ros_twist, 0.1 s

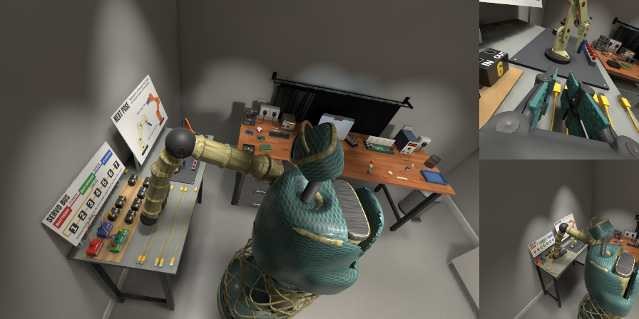R 673 -305 37, -9 -96 -26, -100 9 0, 18. Base. Camera 402 508 1140, -10 -71 -70, -99 0 15

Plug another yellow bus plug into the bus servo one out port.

twist: {linear: {x: -0.002, y: -0.016, z: -0.016}, angular: {x: -0.03, y: -0.01, z: 0.04}}
gripper: {position: 0.018}
cmd_vel: {linear: {x: 0.000, y: 0.000}, angular: {z: 0.00}}
